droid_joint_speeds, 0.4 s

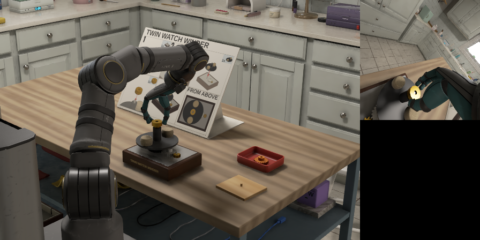R joints 133 -40 127 72 65 96 -114, 472 213 130, 2 -1 -100, -35 94 -1, 32, tips 12 17 105, 20 61 105, 5 62 106. Torso joints 475. Base. Camera -614 -857 732, 69 62 -37, 67 -74 0

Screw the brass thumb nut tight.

[0.05, -0.07, 0.01, -0.12, 0.01, 0.12, -0.10, 0.60, 0.000, 0.000, 0.000, 0.000, 0.000, 0.000, 0.000, 0.000, 0.000, 0.000, 0.000, 0.000, 0.000]
